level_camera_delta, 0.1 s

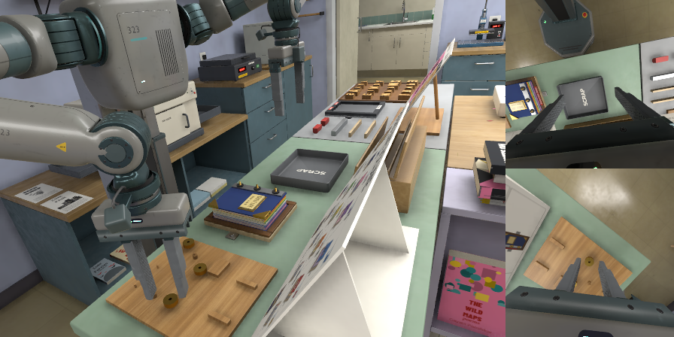R -187 385 394, 0 100 0, -100 0 4, 44. L 83 240 920, 0 100 1, 55 -1 84, 121. Camera 431, -5 42 90, 99 11 0

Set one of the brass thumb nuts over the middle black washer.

R501504500500500500493 L500500500
